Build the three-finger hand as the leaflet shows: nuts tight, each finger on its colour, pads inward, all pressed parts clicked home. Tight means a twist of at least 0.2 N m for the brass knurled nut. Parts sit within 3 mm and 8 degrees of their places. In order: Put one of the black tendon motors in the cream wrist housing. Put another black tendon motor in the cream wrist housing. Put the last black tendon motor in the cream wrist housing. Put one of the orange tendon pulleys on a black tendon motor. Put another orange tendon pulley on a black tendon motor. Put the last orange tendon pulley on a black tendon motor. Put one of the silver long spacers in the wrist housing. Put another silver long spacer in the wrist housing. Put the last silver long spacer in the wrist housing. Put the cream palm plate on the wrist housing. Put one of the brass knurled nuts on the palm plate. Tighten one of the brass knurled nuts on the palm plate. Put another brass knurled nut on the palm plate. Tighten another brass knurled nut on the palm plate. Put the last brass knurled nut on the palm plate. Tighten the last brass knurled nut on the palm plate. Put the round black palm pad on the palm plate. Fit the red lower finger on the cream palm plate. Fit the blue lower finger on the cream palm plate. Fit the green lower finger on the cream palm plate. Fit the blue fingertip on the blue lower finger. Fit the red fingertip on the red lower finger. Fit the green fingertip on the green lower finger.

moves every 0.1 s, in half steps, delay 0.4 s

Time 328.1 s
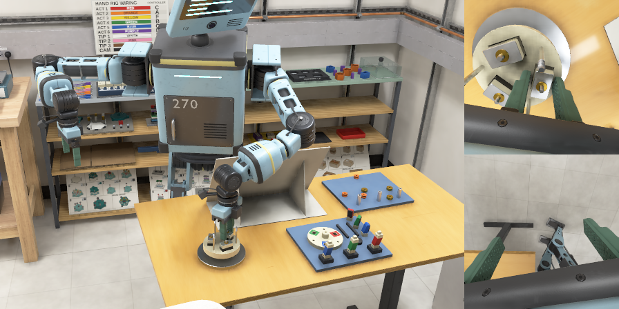C527 R365716663499600501445499584110e329655730 L502756606500600501553500585031e563677648

L502458501
L515428503
L533412507502498501504
L565416514502496501500
L591436521501496498500
L608448525500494500500
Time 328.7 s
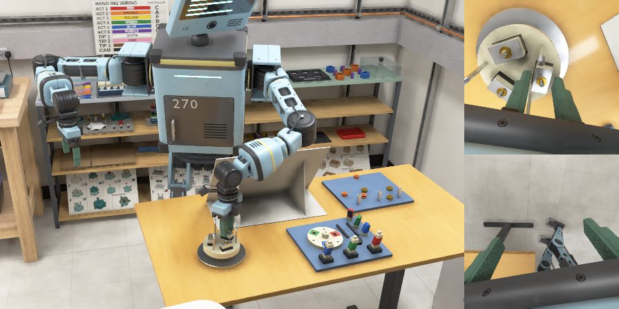C527 R365716663499600501445499584110e329655730 L503750606500600500553500585031e566673648

L612456525500494500500
L616462528501494498500
L615464529501494498500
L615468532502494501500e575476575
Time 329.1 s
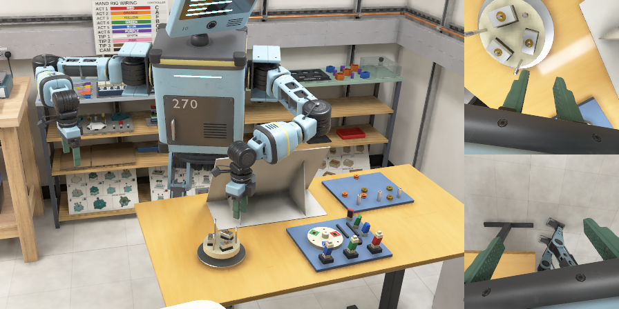C527 R365717663499600501445499584110e329655730 L518733610500600500550500586035e583664655

L615474537502494501500e568478578
L616480538501494498500
L617486540501494498500
L617484540500492500500
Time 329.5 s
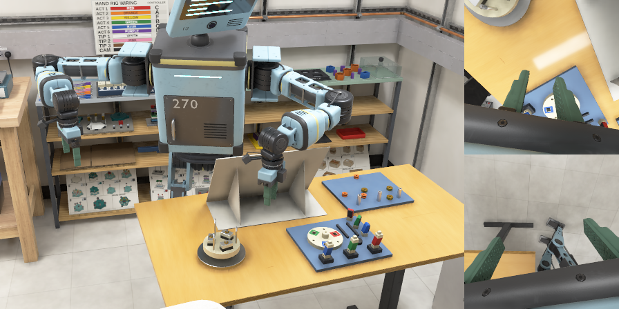C527 R365716663499600501445499584110e329655730 L546724616500600501546500589035e601660670

L615488544500492500500
R500500500 L614494545501494498500
L614496545501494498500
L614498548500494500500
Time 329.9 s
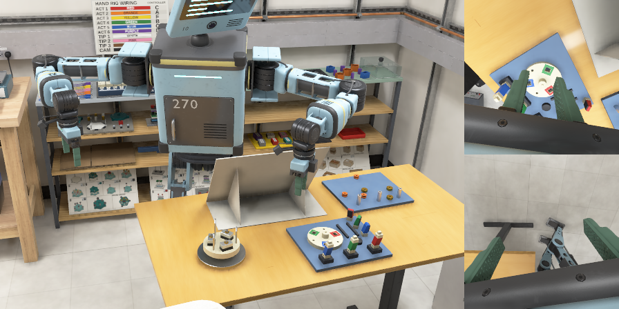C527 R365716663499600501445499584110e329655730 L571720625499600500541500591035e614657689

L613500550500494500500
L610504555501494498500
L605508562501492498500
L597512571500492500500
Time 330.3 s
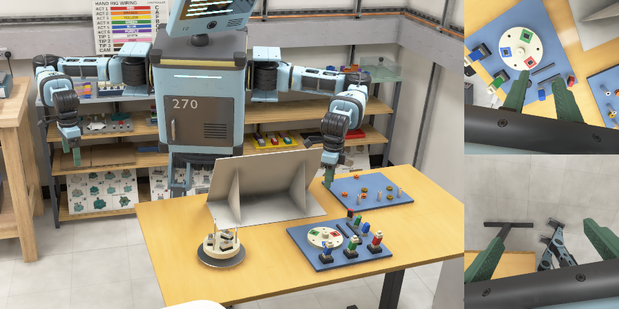C527 R365716663499600501445499584110e329655730 L593719633500600500537500593035e620656708

L592516579500492500500e501502579
L582522590500492500500e496502579
L568528594500492500500
L554536604501492498500
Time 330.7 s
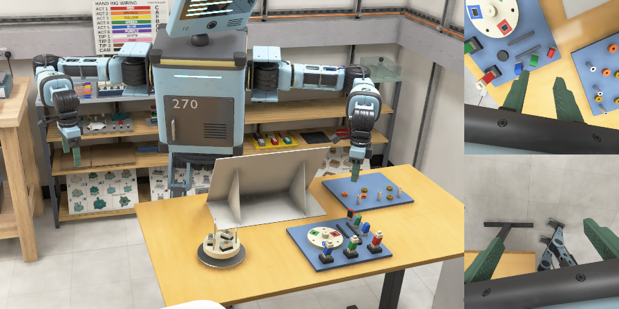C527 R365716663499600501445499584110e329655730 L616720646500600501533500595035e622655724

L540540607501494498500
L524540609500494500500e476496585
L513544611500494500500e470498586
L502548614500494500500e465496582
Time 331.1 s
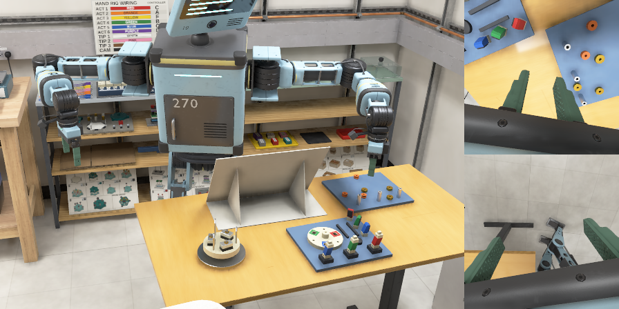C527 R365716663499600501445499584110e329655730 L634727668500600500526500597035e620654742

L497548615500494500500e463492579
L495548614500494500500e460494572
L496546609500494500500e460496565
L495550607502494501500e461500556
